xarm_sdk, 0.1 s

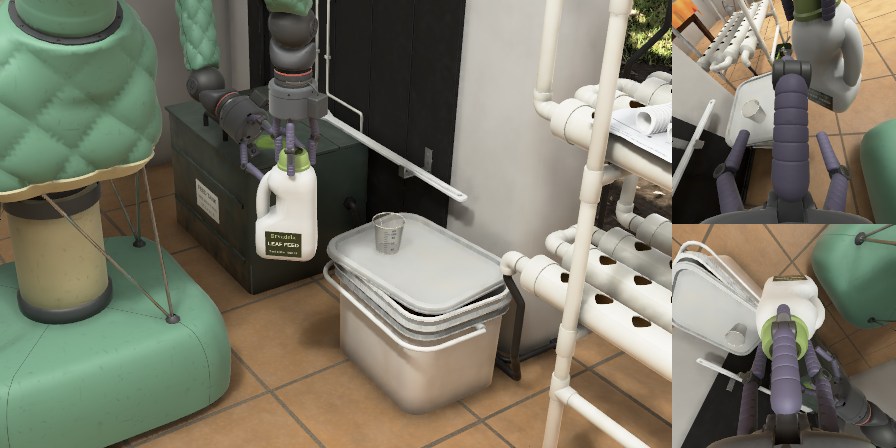R 368 -226 490, 0 0 -100, -99 16 0, 53. L 417 -99 437, 20 -92 -33, -96 -24 11, 102. Camera -378 -1503 1187, 48 73 -49, 84 -54 2
right.set_servo_cartesian([367.8, -226.1, 490.0, -180.0, -0.2, -99.3])
right.set_gripper_position(438)
left.set_servo_cartesian([417.0, -99.0, 436.5, 162.0, -69.8, -58.9])
left.set_gripper_position(850)

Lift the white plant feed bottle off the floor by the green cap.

right.set_servo_cartesian([395.3, -205.1, 504.4, -180.0, -0.2, -121.1])
right.set_gripper_position(357)
left.set_servo_cartesian([400.2, -102.8, 444.6, 164.4, -75.4, -62.5])
